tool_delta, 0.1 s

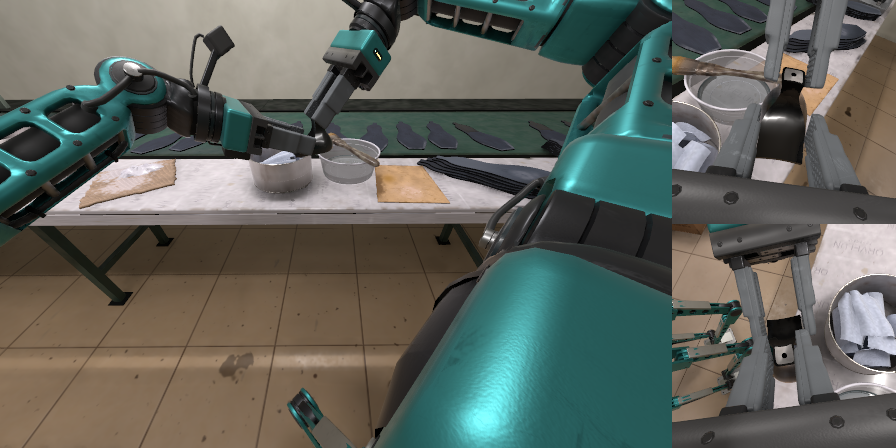R -29 109 401, -59 74 -31, -46 0 89, 22. L -59 144 385, 81 39 43, 47 0 -88, 41. Camera 276, 0 65 76, 100 0 0

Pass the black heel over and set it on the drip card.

R500500500500500500478 L500500500500500500490
